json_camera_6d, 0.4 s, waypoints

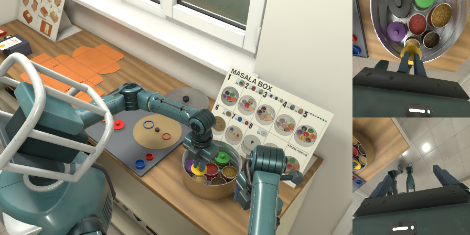R 184 240 830, 0 73 69, 43 62 -65, 110. L 78 164 1155, 0 73 69, 74 46 -49, 15. Base. Camera 1035, 0 -73 -69
{"right": {"position": [0.184, 0.240, 0.830], "rotation": [0.901, -0.298, 0.314, 0.433, 0.619, -0.655], "gripper": 0.110}, "left": {"position": [0.078, 0.164, 1.155], "rotation": [0.674, -0.507, 0.537, 0.739, 0.462, -0.491], "gripper": 0.015}, "base": [0.000, 0.000, 0.000]}

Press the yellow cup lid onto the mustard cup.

{"right": {"position": [0.184, 0.240, 0.830], "rotation": [0.901, -0.298, 0.314, 0.433, 0.619, -0.655], "gripper": 0.110}, "left": {"position": [0.082, 0.166, 1.154], "rotation": [0.675, -0.507, 0.536, 0.738, 0.458, -0.496], "gripper": 0.000}, "base": [0.000, 0.000, 0.000]}
